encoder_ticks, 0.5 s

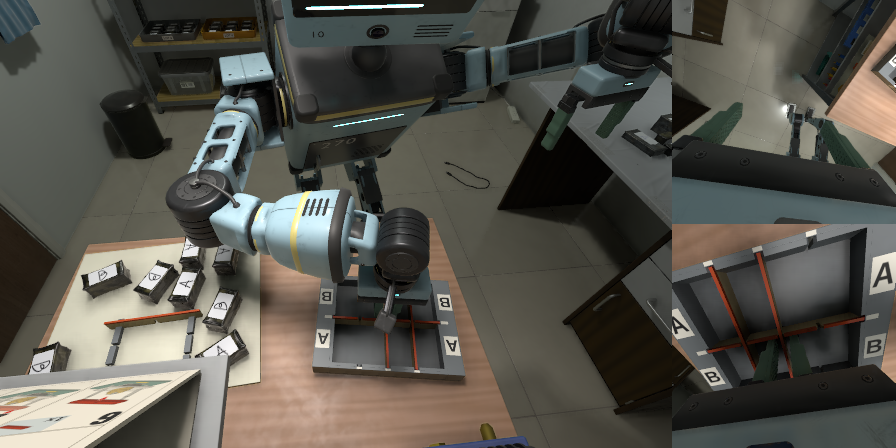R joints 128 24 -87 86 -88 95 -97, 572 -101 31, 0 -1 -100, -34 -94 1, 17. L joints 160 54 -88 103 -62 113 -125, 449 294 248, 0 0 -100, 0 -100 0, 110. Torso joints 264. Base. Camera 810 -266 595, -63 19 -76, 29 96 0
3506,2317,1061,3028,1043,3126,942,17,3867,2667,1044,3222,1340,3335,625,110,264,0,0,2048

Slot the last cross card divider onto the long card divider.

3554,2382,1096,3072,1088,3183,1014,17,3867,2665,1044,3222,1340,3335,626,110,264,0,0,2048
